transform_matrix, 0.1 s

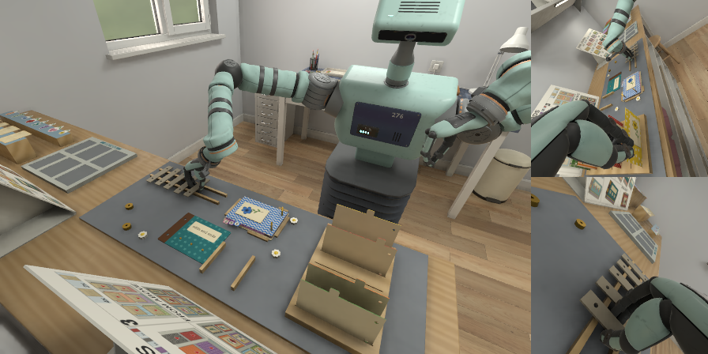R 521 -453 848, 0 -3 -100, 1 -100 3, 17, tips 13 24 105, 17 54 105, 3 54 105. L 384 126 1053, 0 0 -100, -54 84 0, 0, tips 12 -34 104, 18 -42 105, 4 -41 105. Base. Camera 979 37 1345, -72 -38 -58, -48 88 2
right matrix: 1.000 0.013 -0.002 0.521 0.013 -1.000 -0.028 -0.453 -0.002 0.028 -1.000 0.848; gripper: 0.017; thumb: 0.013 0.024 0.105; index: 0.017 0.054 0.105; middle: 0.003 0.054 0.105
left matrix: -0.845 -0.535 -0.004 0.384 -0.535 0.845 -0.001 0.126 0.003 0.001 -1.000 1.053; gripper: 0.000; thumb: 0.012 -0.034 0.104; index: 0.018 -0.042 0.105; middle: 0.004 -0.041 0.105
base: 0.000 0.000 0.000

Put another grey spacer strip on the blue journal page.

right matrix: 1.000 0.013 -0.001 0.522 0.013 -1.000 -0.028 -0.448 -0.002 0.028 -1.000 0.871; gripper: 0.001; thumb: 0.013 0.031 0.103; index: 0.017 0.050 0.105; middle: 0.003 0.051 0.105
left matrix: -0.845 -0.535 -0.003 0.384 -0.535 0.845 -0.002 0.126 0.004 0.000 -1.000 1.053; thumb: 0.013 -0.038 0.103; index: 0.018 -0.039 0.104; middle: 0.004 -0.040 0.104
